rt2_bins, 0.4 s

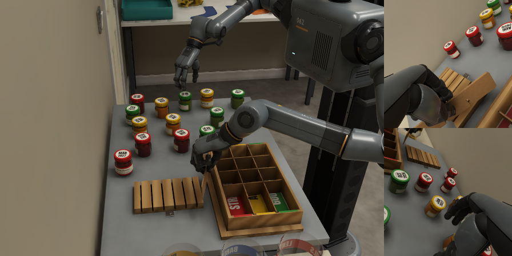R 403 -339 155, 0 0 -100, 88 47 0, 63, tips 16 7 123, 27 86 124, 6 87 124, -13 40 67. L 554 124 119, 2 -2 -100, -81 59 -2, 0, tips 17 -41 123, 24 -55 125, 6 -54 124, -13 -42 57. Camera 956 889 793, -36 -77 -53, -91 42 0

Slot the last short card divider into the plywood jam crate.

0 128 128 128 128 128 128 87 128 128 128 128 128 128 128 128 128 128 128 128 109 148 128 126 124 72 255 128 128 128 128 128 128 128 128 128 128 128 128
